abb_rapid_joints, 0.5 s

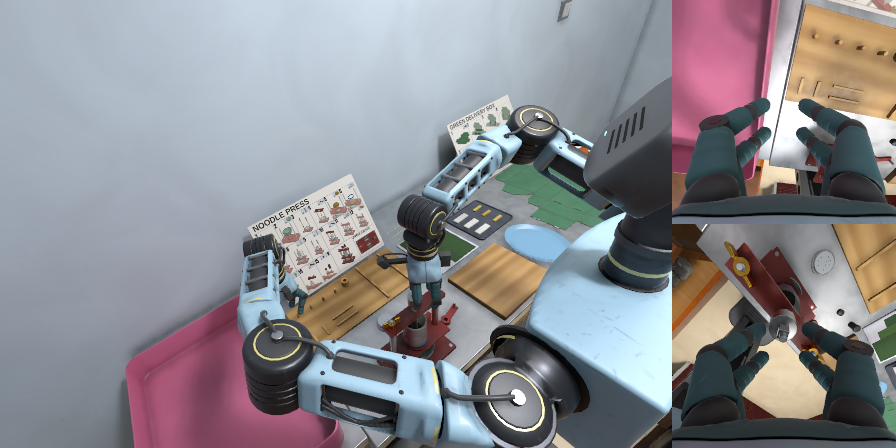R joints 114 2 -97 100 -67 81 -47, 328 87 252, 0 0 -100, 78 -62 0, 36, tips 18 -26 131, 19 26 131, -19 26 131, -19 -26 131. L joints 105 47 -114 73 -77 80 -57, 564 330 175, 0 0 -100, 18 -98 0, 28, tips 18 22 131, 19 -22 131, -19 -23 131, -19 23 131. Torso joints 692. Base. Camera 11 429 832, 70 -37 -61, -57 -80 -17
T_ROB_R: MoveAbsJ [114.2,1.9,-96.5,99.6,-66.9,81.0,-47.1], vmax, fine, tool0;
T_ROB_R: g_MoveTo 36.4;
T_ROB_R: Set_thumb [18.0,-26.2,130.6];
T_ROB_R: Set_index [18.6,26.4,131.0];
T_ROB_R: Set_middle [-18.6,25.5,131.5];
T_ROB_R: Set_ring [-18.6,-25.8,131.1];
T_ROB_L: MoveAbsJ [104.5,47.1,-113.8,72.8,-76.7,80.3,-57.2], vmax, fine, tool0;
T_ROB_L: g_MoveTo 28.3;
T_ROB_L: Set_thumb [18.3,22.4,130.8];
T_ROB_L: Set_index [18.6,-22.1,131.0];
T_ROB_L: Set_middle [-18.6,-22.6,130.8];
T_ROB_L: Set_ring [-18.6,22.5,130.9];
Set_torso [691.9];
Set_base [0.0,0.0,0.0];

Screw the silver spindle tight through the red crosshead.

T_ROB_R: MoveAbsJ [106.7,2.4,-91.5,95.8,-73.6,87.7,-119.0], vmax, fine, tool0;
T_ROB_R: g_MoveTo 36.1;
T_ROB_R: Set_thumb [18.0,-26.0,130.6];
T_ROB_R: Set_middle [-18.6,25.6,131.4];
T_ROB_R: Set_ring [-18.6,-25.9,131.1];
T_ROB_L: g_MoveTo 28.5;
T_ROB_L: Set_thumb [18.3,21.9,130.8];
T_ROB_L: Set_index [18.6,-22.0,130.9];
T_ROB_L: Set_middle [-18.6,-22.4,130.8];
T_ROB_L: Set_ring [-18.6,23.0,130.9];
